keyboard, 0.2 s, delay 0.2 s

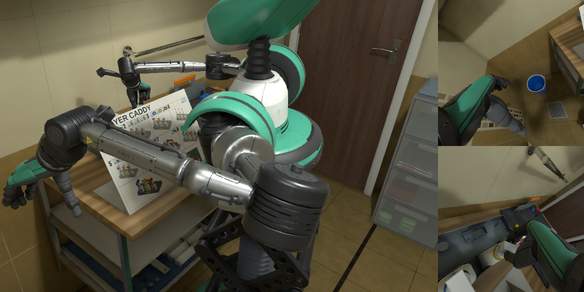R -298 623 1299, 1 100 0, 14 0 99, 14, tips 14 31 124, 25 59 125, 6 63 125, -10 43 56, -22 42 51. L -299 462 531, 1 100 0, 94 -1 -35, 96, tips 15 12 123, 21 -106 124, 4 -106 125, -12 -107 122, -28 -104 102. Base. Camera 797, 2 52 86, 100 -4 0

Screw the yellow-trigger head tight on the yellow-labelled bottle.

R> x14
